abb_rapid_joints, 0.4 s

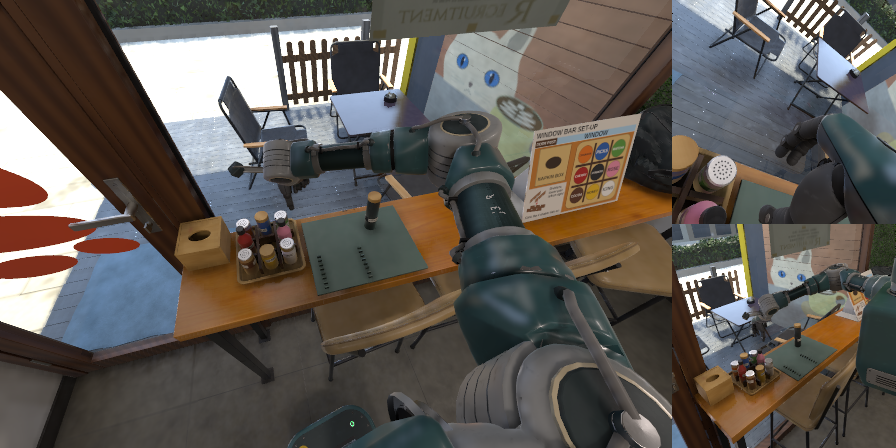R joints 89 36 -103 91 51 -72 87, 646 -138 1109, -1 -1 -100, 93 -37 0, 50, tips 15 14 124, 24 79 126, 6 79 125, -9 39 63, -21 39 58. Torso joints 891. Base. Head -25 50. Camera 125 -37 1608, 58 -27 -77, -42 -91 0
MoveAbsJ [89.0,36.2,-103.0,90.9,50.6,-72.0,87.4], vmax, fine, tool0;
g_MoveTo 50.3;
Set_thumb [14.9,14.0,124.5];
Set_index [24.2,79.4,125.7];
Set_middle [6.3,79.3,125.4];
Set_ring [-9.5,39.0,63.1];
Set_little [-21.3,39.1,58.4];
Set_torso [891.4];
Set_base [0.0,0.0,0.0];
Set_head [-24.8,49.9];

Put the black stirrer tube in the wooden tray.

MoveAbsJ [91.5,55.0,-103.4,99.8,53.6,-60.6,69.1], vmax, fine, tool0;
Set_thumb [14.4,14.3,124.4];
Set_index [24.1,78.8,125.7];
Set_middle [6.3,79.1,125.4];
Set_ring [-9.5,39.7,64.9];
Set_little [-21.0,39.1,59.0];
Set_torso [892.5];
